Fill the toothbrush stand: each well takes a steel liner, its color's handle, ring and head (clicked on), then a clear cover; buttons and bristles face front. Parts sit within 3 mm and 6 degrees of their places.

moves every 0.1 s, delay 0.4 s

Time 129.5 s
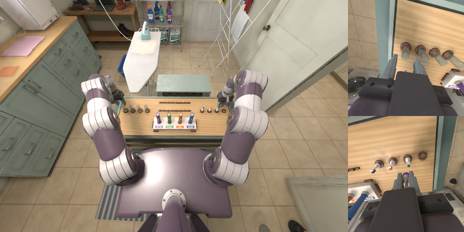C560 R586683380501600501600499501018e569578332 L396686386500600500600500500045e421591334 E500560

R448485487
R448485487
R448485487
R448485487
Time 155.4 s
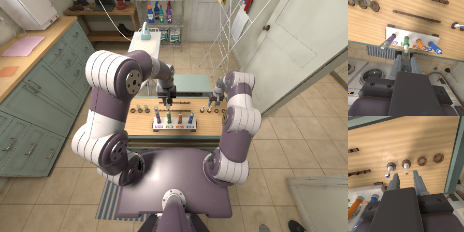C560 R575689385500600500600500501039e563584336 L490642355500600500600500500025e469545303 E500560

L499515500
L499512500501499500500
L499512499
L499513498
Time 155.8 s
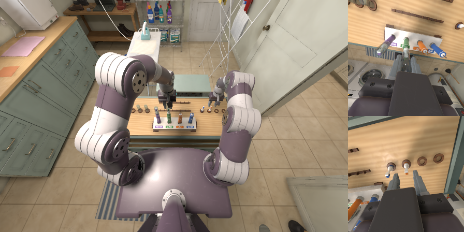C560 R575689385500600500600500501039e563584336 L490649355500600500600500500025e470548306 E500560

L499511499
L499507499
L499503499
hold
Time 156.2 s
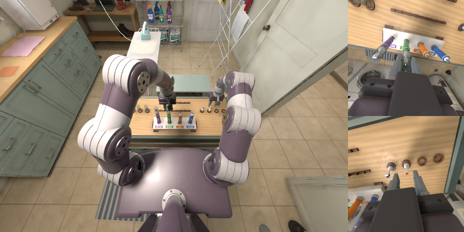C560 R575689385500600500600500501039e563584336 L490657355500600500600500501025e471551309 E500560

hold
hold
R500504500
R500510500
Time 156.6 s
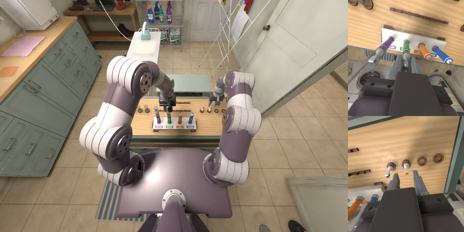C560 R575689385500600500600500501039e563584336 L490660355500600500600500501025e472553311 E500560

R501520499
R501527499
R500531499
R499530500 L499501498500500500521
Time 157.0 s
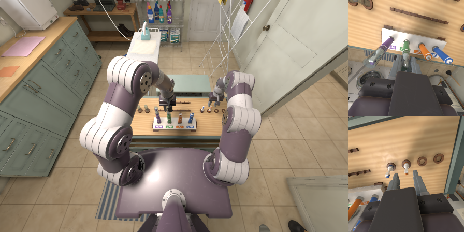C560 R575689385500600500600500501039e563585337 L490660355500600500600500501025e472553311 E500560

R499523499
R499513499501500499471 L500500499
R500506499
hold
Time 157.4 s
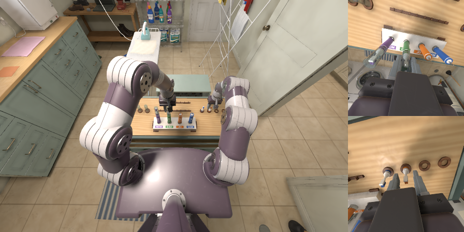C560 R576701386500600499600500501039e564594339 L490660355500600500600500501025e472553311 E500560

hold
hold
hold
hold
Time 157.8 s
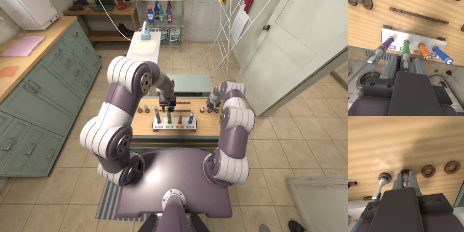C560 R576709385500600500600500501018e564600340 L490661355500600500600500501046e472553311 E500560

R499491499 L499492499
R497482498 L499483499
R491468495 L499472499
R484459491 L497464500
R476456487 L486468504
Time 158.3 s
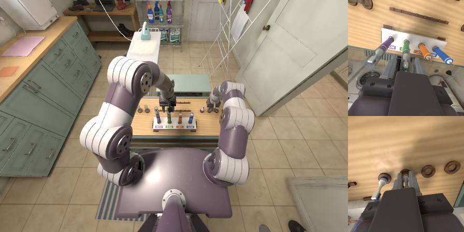C560 R576709386500600500600500501018e564600340 L491661355500600500600500501046e472553311 E500560

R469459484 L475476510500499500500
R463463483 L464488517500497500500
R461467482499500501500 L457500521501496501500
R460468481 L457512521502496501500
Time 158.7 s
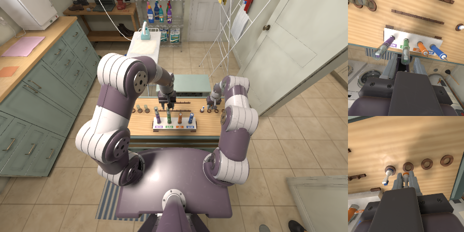C560 R572696384501600501600499501019e562588337 L490649355500600501600500501046e469548306 E500560

R460469479 L459521519502496501500
R460469479 L460526518502496501500
R460468480 L461528518502495501500
R460468480 L461528518502495501500
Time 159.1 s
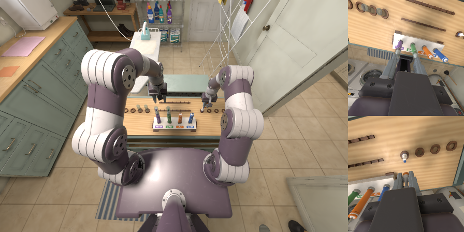C560 R560682378501600501600499501018e553571331 L478643361500600501600500504046e463546308 E500560

R459470480 L461528518502496501500
R457476478 L461528518503496501500
R456483477 L462528518503496501500
R459494479 L462528518502496501500
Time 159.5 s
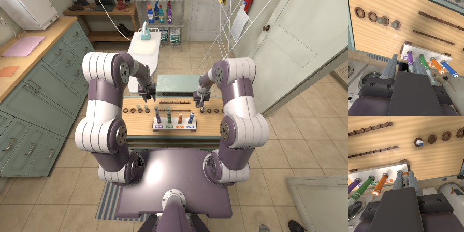C560 R541667369501600501600499500018e543558321 L459654371500600503599500511046e456553316 E500560

R466504483 L462529518502496501500
R478511489 L468532516
R490513494 L476534512502499500500
R498509497 L486529506
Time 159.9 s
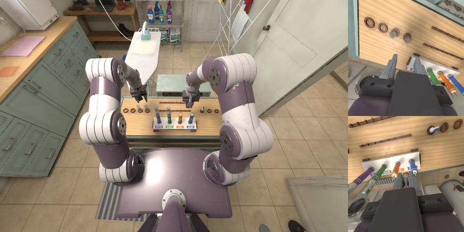C560 R523656360501600501600499500018e535550311 L442667379499600505598500517046e447563325 E500560

L496519501501499501500
L500509499
hold
R500499499
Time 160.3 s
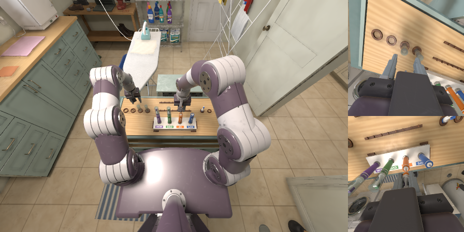C560 R513659355501600500600499500018e530552311 L429679386499600506598500521046e439577333 E500560

hold
hold
hold
R502499499 L502499498
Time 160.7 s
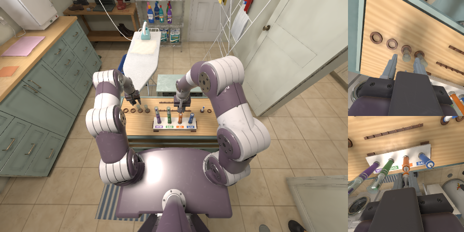C560 R512661354500600500600500500018e529552311 L426686387499600507598500522046e438581334 E500560

R503499498
L502499499
hold
hold
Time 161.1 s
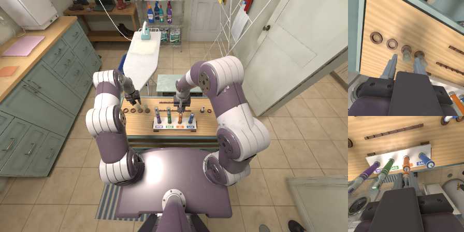C560 R512661355500600500600500501018e529552311 L426686387499600507598500522046e438581334 E500560

hold
R501500499
R501502500
R500504500
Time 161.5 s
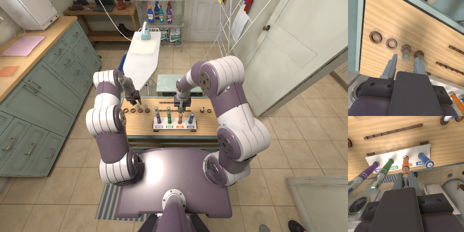C560 R513661354500600500600500500018e529552311 L426686387498600507598500522046e438581334 E500560

R500505499
R501505499
R501504499
R501504499
R501504498
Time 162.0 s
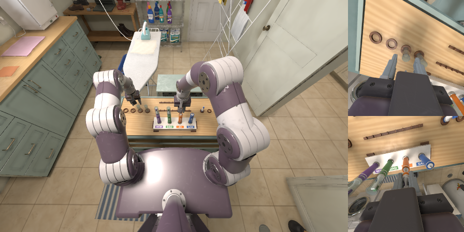C560 R512662355500600500600500500018e529553311 L426686387499600507598500522046e438581334 E500560

R501504498
R501505499
R501505499
R501506499
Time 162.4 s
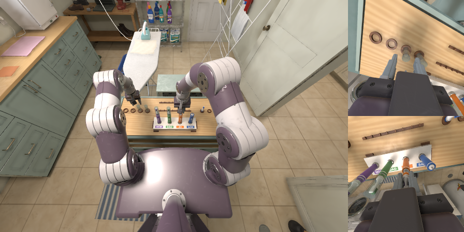C560 R512664355500600500600500501018e529554312 L426686387499600507598500522046e438581334 E500560

R501506499
R501506499
R501507498
R501508498
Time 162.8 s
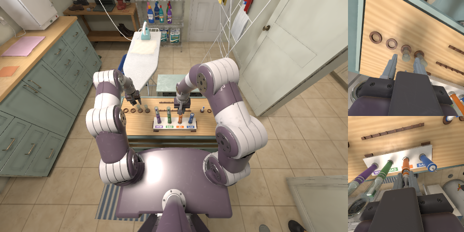C560 R513666355500600501600500501018e529555314 L426686387499600507598500522046e438581335 E500560

R501509498
R501508499
R501507499
hold
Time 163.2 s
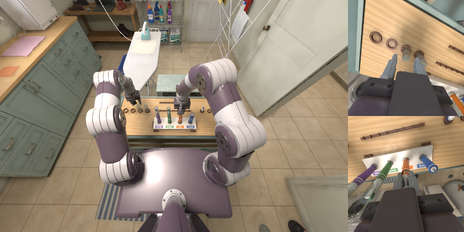C560 R512668355500600501600500501018e528556314 L426686387499600507598500522046e438581335 E500560

hold
hold
R502504498 L501504499
R502501498 L502511498
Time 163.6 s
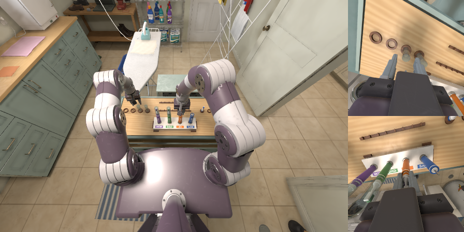C560 R512669355500600501600500501018e528557315 L427686387499600507598500522046e438581335 E500560

R501500498 L502521498
R501500498499500500521 L502526498
L501523497
L501514498501500500474
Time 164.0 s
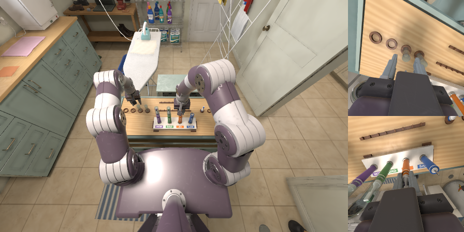C560 R512669355500600501600500501018e528557315 L427687387499600507598500522046e438582335 E500560

L501507498
hold
L500501499
R500500500
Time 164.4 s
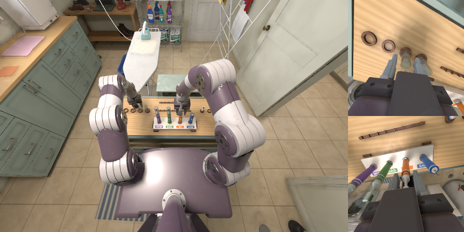C560 R513669355500600500600500501039e528557315 L427696387499600506598500522046e438589337 E500560

L500501499500500500495
hold
R500498499 L500500499
R500491499 L501493499
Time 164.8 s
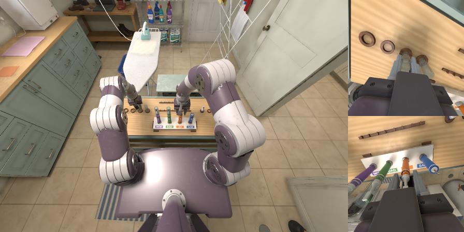C560 R512669355500600500600500501039e528557315 L427699387499600507598500522025e438590337 E500560

R501481499 L502483499
R501467498 L506468497500501500500
R502456499 L512458494499502500500
R508452502 L518455492499503500500
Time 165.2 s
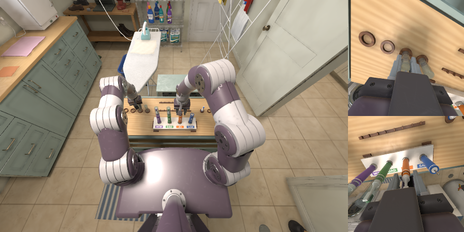C560 R512669355500600500600500501039e528557315 L427699387499600507598500522025e438590337 E500560

R516456508500500500500 L523456491499504500500
R529473517 L531461488499506500500
R540493525 L538466485499509500500
R543511527 L542468485499511500500
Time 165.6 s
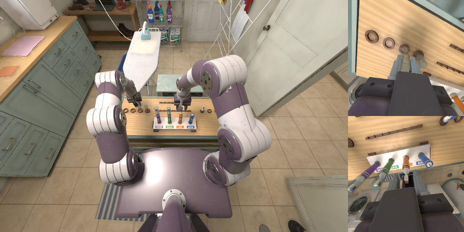C560 R513656355500600500600500500039e531550308 L430687385499600507598500521025e440580334 E500560

R541524524 L543469484499512499500
R537532521 L542469483499513499500
R533537519 L542468482499513500500
R532539519 L542468482499514500500
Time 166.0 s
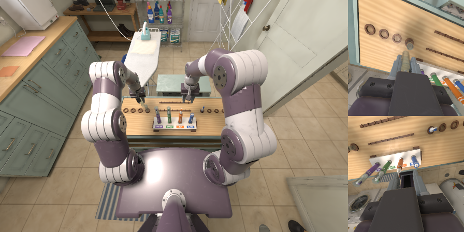C560 R524644362500600500600500500039e537546308 L442670381499600508599501511025e448565327 E500560

R533539519 L542468483499515499500
R533539519 L543469483499514499500
R532539519 L543469483499514499500
R529539517 L543470482499514499500
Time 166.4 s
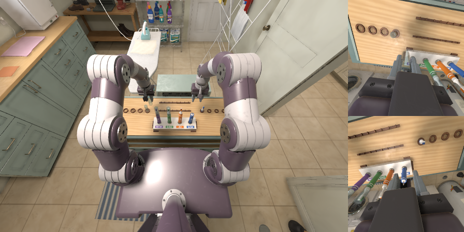C560 R540657372499600499600501500039e543555319 L460656374500600508600501492025e457554317 E500560

R524538513 L544474482499514499500
R515531508 L546482481499514500500
R506522503 L548491480499513500500
R501511500 L545498481500510499500
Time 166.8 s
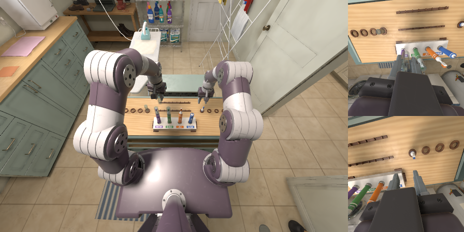C560 R552672380499600499600501501039e551570331 L477645368501600507597501474025e464547308 E500560

R500503499 L538502483500508499500
L524508489500505499500
L511512494
L503509498
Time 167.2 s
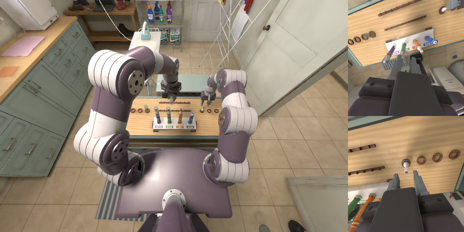C560 R560688385499600499600501501039e554582336 L499635359502600506588501452025e471544302 E500560

hold
hold
hold
hold
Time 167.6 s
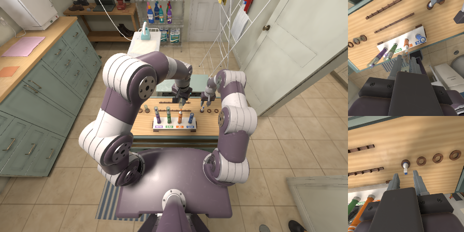C560 R560689385500600500600500501039e554582337 L510639355503600506584501446025e476546302 E500560

hold
R498499499 L498499499
hold
hold
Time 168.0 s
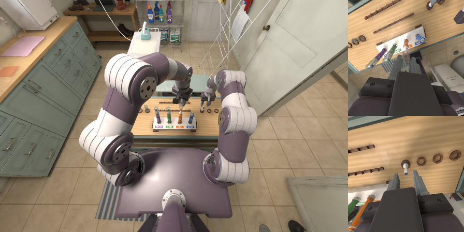C560 R561689385500600500600500500039e555582337 L511640355503600506584500446025e477546302 E500560

hold
L500503498
L500506497
R499499499 L500509498
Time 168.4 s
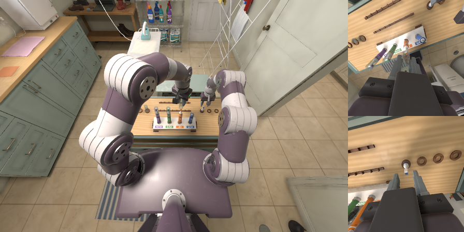C560 R560689385500600500600500500039e554582337 L510639355503600506584500446025e477546302 E500560

L500512498
L499516499
L499518500
L499517500
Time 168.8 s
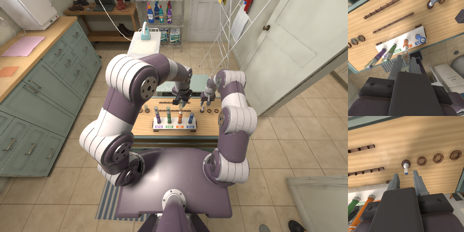C560 R560689385500600500600500500039e554582337 L511641355503600506584500446025e477547302 E500560

L499516500
L499513500
L499511499
L499512498
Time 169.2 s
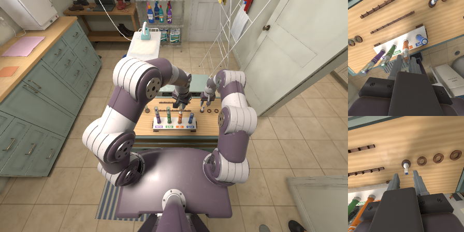C560 R560689385500600500600500500039e554582337 L511649355503600506584500446025e479550305 E500560

L499513499
L499510499
L499507499
hold
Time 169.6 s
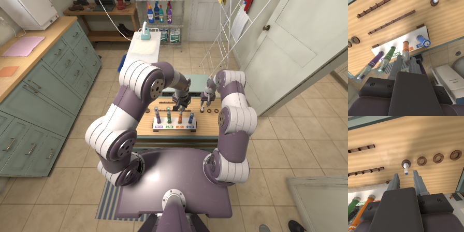C560 R560689385500600500600500500039e554582337 L511655355503600506584500446025e480553307 E500560

L499501498
hold
hold
R500504500
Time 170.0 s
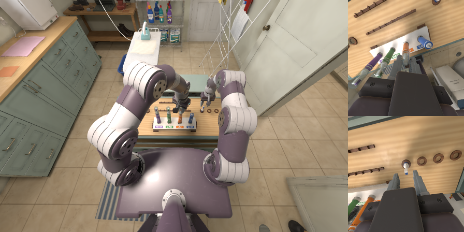C560 R560689385500600500600500500039e554582337 L511659355503600506584500446025e481555309 E500560

R500510500
R500520499
R500528499
R500532499
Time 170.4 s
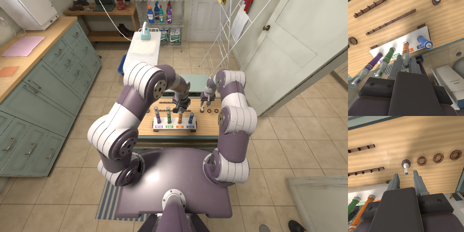C560 R560689385500600500600500500039e554582337 L511659355504600506584500446025e481555309 E500560

R499531499 L499501499500500500521
R499522499
R499513499501500500471
R499506499
